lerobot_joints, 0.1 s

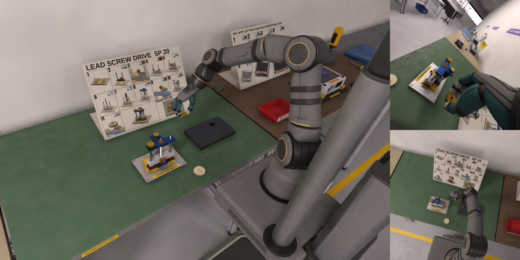R joints 33 22 40 106 28 51 -93, 455 117 169, 0 -1 -100, 17 99 0, 17, tips 12 25 104, 20 55 105, 5 54 105. Torso joints 588. Base. Camera -170 599 788, 57 -49 -66, -59 -80 9
{"j1.pos": 33.1, "j2.pos": 21.9, "j3.pos": 40.4, "j4.pos": 105.7, "j5.pos": 28.1, "j6.pos": 51.2, "j7.pos": -93.0, "grip.pos": 21, "thumb_x.pos": 12.4, "thumb_y.pos": 24.6, "thumb_z.pos": 104.3, "index_x.pos": 19.7, "index_y.pos": 54.7, "index_z.pos": 105.1, "middle_x.pos": 5.0, "middle_y.pos": 54.4, "middle_z.pos": 104.9, "t1.pos": 588.3, "forward.pos": 0.0, "left.pos": 0.0, "turn_left.pos": 0.0}

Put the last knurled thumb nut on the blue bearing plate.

{"j1.pos": 27.4, "j2.pos": 20.5, "j3.pos": 44.8, "j4.pos": 109.5, "j5.pos": 29.0, "j6.pos": 48.2, "j7.pos": -91.9, "grip.pos": 3, "thumb_x.pos": 11.4, "thumb_y.pos": 33.6, "thumb_z.pos": 102.3, "index_x.pos": 19.7, "index_y.pos": 49.7, "index_z.pos": 104.1, "middle_x.pos": 5.0, "middle_y.pos": 50.4, "middle_z.pos": 103.9, "t1.pos": 588.3, "forward.pos": 0.0, "left.pos": -0.2, "turn_left.pos": 0.0}
